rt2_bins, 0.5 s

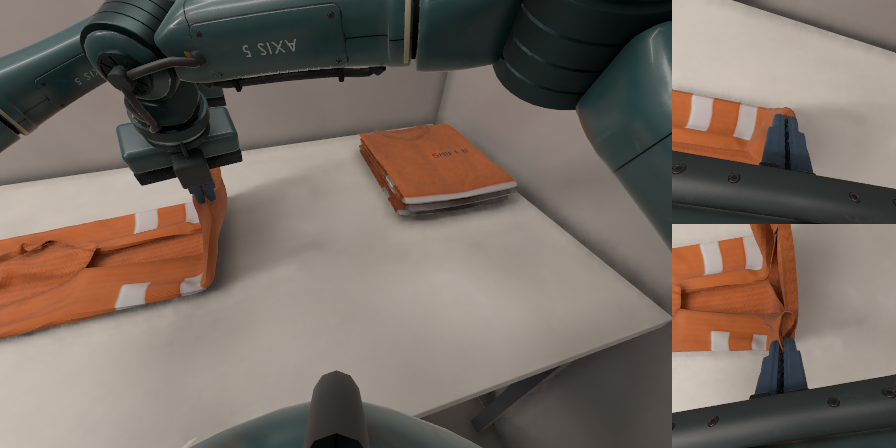R 445 183 992, 34 16 -93, 45 -89 1, 3. L 649 256 989, 42 16 -89, 34 -94 -1, 2. Base. Head 0 43. Camera 112 0 1242, 73 0 -68, 0 -100 0

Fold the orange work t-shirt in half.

0 128 128 128 128 128 128 255 128 128 128 128 128 128 255 120 151 128 128 128
